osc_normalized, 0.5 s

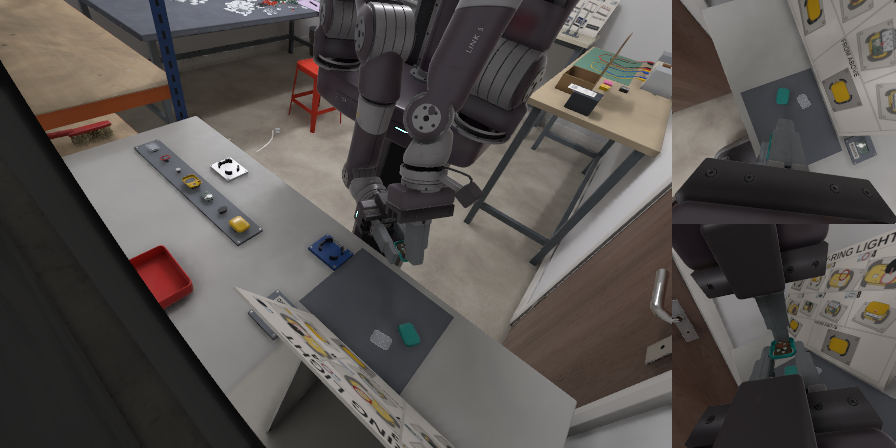R 353 221 976, 54 84 -1, 84 -54 0, 32. L 368 245 1005, 22 35 -91, 84 -55 0, 0. Base. Camera 752 311 1414, -60 -36 -72, -63 77 14

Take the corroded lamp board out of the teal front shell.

[0.003, 0.001, 0.003, 0.000, 0.000, 0.000, 1.00, -0.008, -0.017, -0.001, -0.079, 0.062, 0.000, 0.97, 0.000, 0.000, 0.000]
